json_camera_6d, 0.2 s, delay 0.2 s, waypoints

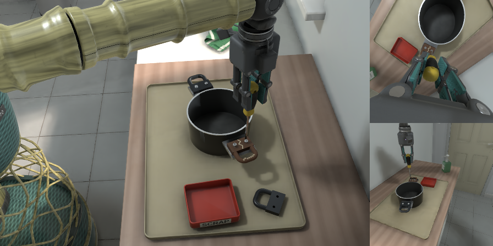R 137 -61 861, 5 68 73, 86 -40 31, 27. Camera 836, -5 -68 -73
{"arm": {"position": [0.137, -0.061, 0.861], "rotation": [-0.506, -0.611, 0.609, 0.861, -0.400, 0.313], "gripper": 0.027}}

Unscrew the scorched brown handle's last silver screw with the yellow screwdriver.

{"arm": {"position": [0.135, -0.061, 0.861], "rotation": [0.366, -0.690, 0.625, 0.929, 0.233, -0.286], "gripper": 0.017}}
